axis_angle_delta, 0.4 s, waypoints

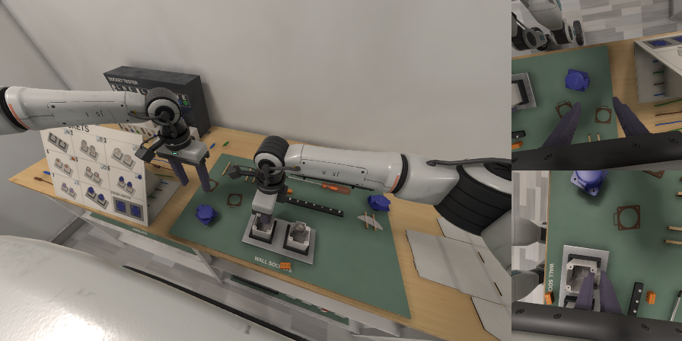R 396 72 56, 0 0 -100, 100 0 0, 12. L 406 310 115, 0 0 -100, -1 100 0, 68. Base. Camera 145 25 544, 64 21 -74, 31 -95 0

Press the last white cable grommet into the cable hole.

right position: 0.6 0.0 0.0; rotation: 0.40 -0.77 0.49 0.1; gripper: 0.0
base: 0.0 0.0 0.0
